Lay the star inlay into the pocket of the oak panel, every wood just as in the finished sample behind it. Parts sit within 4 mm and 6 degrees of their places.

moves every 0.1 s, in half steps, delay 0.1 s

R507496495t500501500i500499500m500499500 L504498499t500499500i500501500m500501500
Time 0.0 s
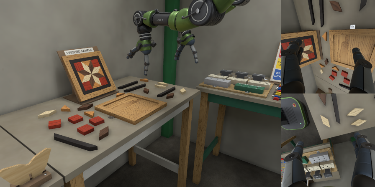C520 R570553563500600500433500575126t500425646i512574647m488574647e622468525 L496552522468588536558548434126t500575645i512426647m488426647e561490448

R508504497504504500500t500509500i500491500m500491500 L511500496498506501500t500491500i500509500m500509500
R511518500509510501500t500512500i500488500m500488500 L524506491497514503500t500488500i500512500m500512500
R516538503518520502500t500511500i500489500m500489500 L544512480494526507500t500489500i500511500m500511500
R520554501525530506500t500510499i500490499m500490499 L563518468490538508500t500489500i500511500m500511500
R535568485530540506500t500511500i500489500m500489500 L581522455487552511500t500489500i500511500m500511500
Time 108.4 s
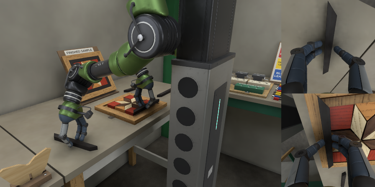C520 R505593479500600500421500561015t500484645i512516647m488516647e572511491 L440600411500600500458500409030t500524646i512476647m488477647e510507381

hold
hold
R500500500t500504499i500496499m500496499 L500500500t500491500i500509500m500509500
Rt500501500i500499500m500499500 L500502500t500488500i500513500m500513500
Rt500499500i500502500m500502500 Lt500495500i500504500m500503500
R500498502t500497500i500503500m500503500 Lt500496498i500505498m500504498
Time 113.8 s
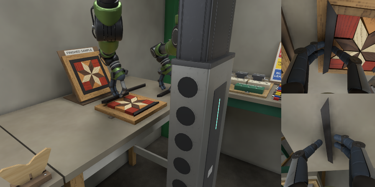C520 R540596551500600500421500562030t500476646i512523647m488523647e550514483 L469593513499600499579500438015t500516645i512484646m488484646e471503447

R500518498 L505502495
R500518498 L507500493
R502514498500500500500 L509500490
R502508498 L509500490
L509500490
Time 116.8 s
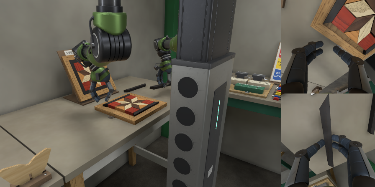C520 R532587544488598519446478581015t500484645i512516647m488516647e555511468 L453584474501600500599499490025t500521645i512479647m488479647e480514404

R428496435494582501500 L449490385500452502500
R431500436488582500500 L457492402498458502500
R431500438480582501500 L464494419498466502500
R431502440472580505500 L474496443498476502500
R432502444469578507500 L484496462498484502500
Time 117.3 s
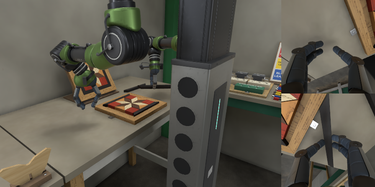C520 R517585531500598518501482598015t500484645i512516647m488516647e562510467 L443582451500600500597500523025t500521645i512479647m488479647e492513394

R434508446479576508500 L491498481
R439512447490572504500
R449522452496560503500 L499500496
R461528462497546505500 L502500498500500500500
R478528477493530507500
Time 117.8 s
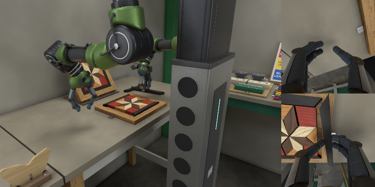C520 R504587520504600505551494586015t500484645i512516647m488516647e566510469 L440582447499600500596501529025t500521645i512479647m488479647e494513393

R490522489491516508500
R496512499
R498504500497500505500
hold
hold
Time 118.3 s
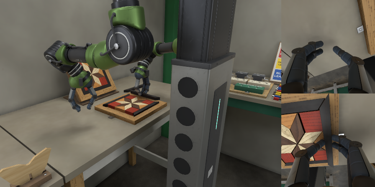C520 R501591517500600500562500579015t500484645i512516647m488516647e566510469 L440582447499600500596501529025t500521645i512479647m488479647e494513393

R502500500
hold
R502504500500500498500
R502510500497500496500
R502514500
R502514500
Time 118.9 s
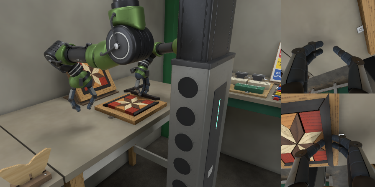C520 R501592517500600500561500579015t500484645i512516647m488516647e566510469 L440582447499600500596501529025t500521645i512479647m488479647e494513393

R500510498
R497506496
R497502494
R497500492
R496500490
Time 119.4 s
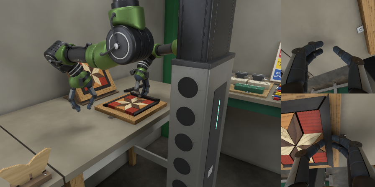C520 R501594517501600499561500579015t500484645i512516647m488516647e566510470 L440582447499600500596501529025t500521645i512479647m488479647e494513393

R496500490
hold
R497500496
hold
R500500498
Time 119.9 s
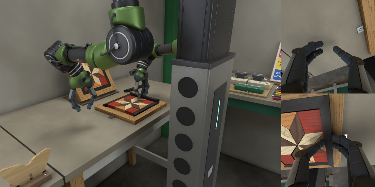C520 R500594515501600499561500579015t500484645i512516647m488516647e566510471 L440582447499600500596501529025t500521645i512479647m488479647e494513393

hold
hold
R500500498500502500500
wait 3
Rt500506498i500494498m500494498
R500500500502500498500t500502499i500498499m500498499
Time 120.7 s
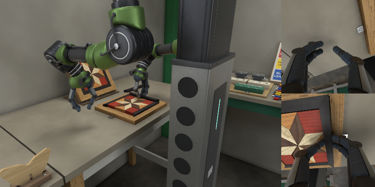C520 R500594515501600499562500578015t500484645i512516647m488517647e566510471 L440582447499600500596501529025t500521645i512479647m488479647e494513393

Rt500499500i500501500m500501500
R500498500t500498500i500502500m500502500
R500486500500502500500t500496500i500503500m500503500
R501474506498506502500t500496500i500503500m500503500
R498468525498520502500t500496500
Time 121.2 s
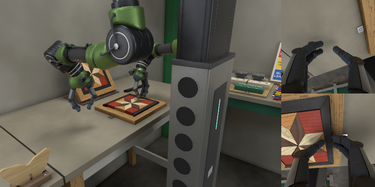C520 R500593515502600499562499578021t500481645i512519647m488519647e567510471 L440582447499600500596501529025t500521645i512479647m488479647e494513393

R496470547500538502500
R494478572500556500500
R491486591502570500500
R490492601500576500500
R491496603502580500500
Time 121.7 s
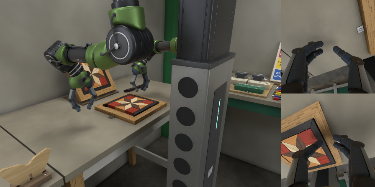C520 R498588528501600498584500554026t500478645i512521647m488521647e563511470 L440582447499600500596501529025t500521645i512479647m488479647e494513393

R491498603502580500500
R490500601502582500500
R490498601502580500500
R489498603502580500500
R491500603504580499500
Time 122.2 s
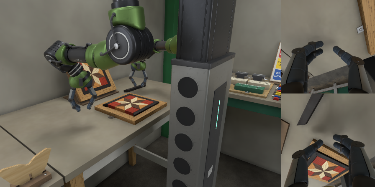C520 R496588549500600498600500498026t500478645i512521647m488521647e556513476 L440582447499600500596501529025t500521645i512479647m488479647e494513393

R489502603504580499500
R490506597504578499500
R489510591502572500500
R492520574502560500500
R493528558502546500500
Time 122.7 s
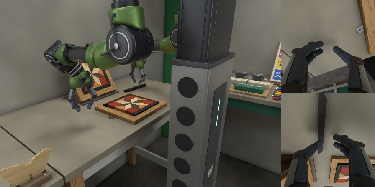C520 R494589570500600498584499446026t500478645i512521647m488521647e550514486 L440582447499600500596501529025t500521645i512479647m488479647e494513393

R498532535502530500500
R499526516
R501516504
hold
hold
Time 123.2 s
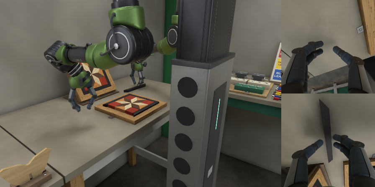C520 R493595576500600499573499432026t500478645i512521647m488521647e547514492 L440582447499600500596501529025t500521645i512479647m488479647e494513393

hold
R504506497t500497500i500502499m500502499
R504512497
R504520497502498500500t500498500i500502500m500502500
R502522498
R502520498
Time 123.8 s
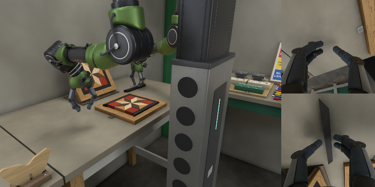C520 R493596576500600499574500432030t500476645i512522646m488523646e546514493 L440582447499600500596501529025t500521645i512479647m488479647e494513393

R502516498
hold
hold
hold
hold
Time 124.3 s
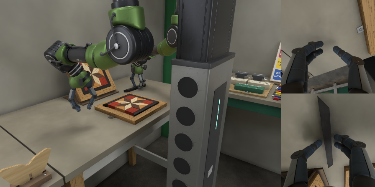C520 R493600576500600500574500433031t500476645i512523647m488523647e546514493 L440582447499600500596501529025t500521645i512479647m488479647e494513393

R502500498t500508500i500491500m500491500
R500502498t500512500i500488500m500488500
Rt500512500i500488500m500488500
R500500500t500503499i500497499m500497499
Rt500504497i500495497m500496497
Rt500507496i500493496m500493496
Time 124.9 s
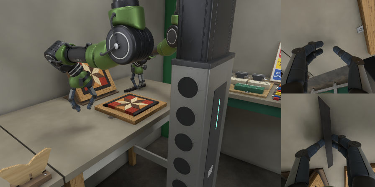C520 R493600576500600500574500433016t500483646i512516647m488516648e546514493 L440582447499600500596501529025t500521645i512479647m488479647e494513393

Ri500494497m500494497
R502496498t500508497i500494498m500494498
R502482498 L502498498
R501464494
R497444482500494500500
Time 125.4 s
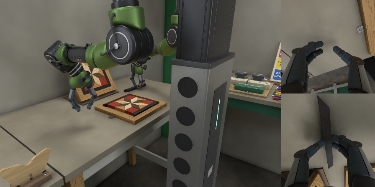C520 R493599576500600500574500433015t500483645i512516646m488516646e546514493 L440582447499600500596501529025t500521645i512479647m488479647e494513393

R492432465500484500500
R485434432500468500500
R479446398500452500500
R473466375500442500500
R470482365500436500500
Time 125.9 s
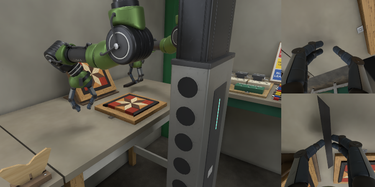C520 R490587564500600501585500448015t500483645i512516646m488516646e551514485 L440582447499600500596501529025t500521645i512479647m488479647e494513393

R469494361498434500500
R469500359498432502500
R469500359498434502500
R469500359498434502500
R469500361498434500500
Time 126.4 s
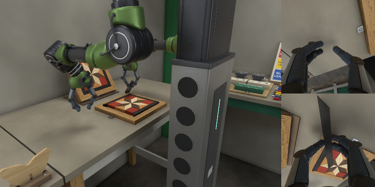C520 R484586536500600501600500492015t500483645i512516646m488516646e562512476 L440582447499600500596501529025t500521645i512479647m488479647e494513393

R469500361498432500500
R469500359498432500500
R467500360498434500500
R467500360496434501500
R469502361496434501500
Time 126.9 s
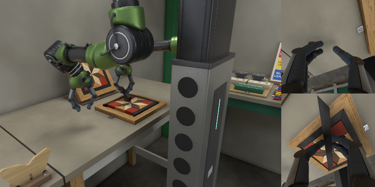C520 R477585507500600502592499539015t500483645i512516646m488516646e570511480 L440582447499600500596501529025t500521645i512479647m488479647e494513393

R470504365496436501500
R471508373498440500500
R474516393498450500500
R482524416498462500500
R489528447496476501500
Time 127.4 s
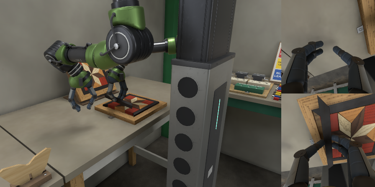C520 R471587482500600501568499573015t500483645i512516646m488516646e568512489 L440582447499600500596501529025t500521645i512479647m488479647e494513393

R495526472
R498518490498494500500
hold
hold
hold
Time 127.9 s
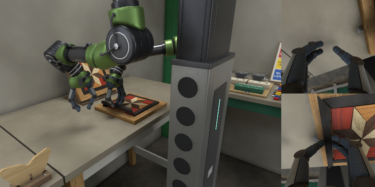C520 R470591477500600500561500579015t500483645i512516646m488516646e564513490 L440582447499600500596501529025t500521645i512479647m488479647e494513393

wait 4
R502500502
hold
hold
hold
R500504498
R500510498
R500512498500500502500
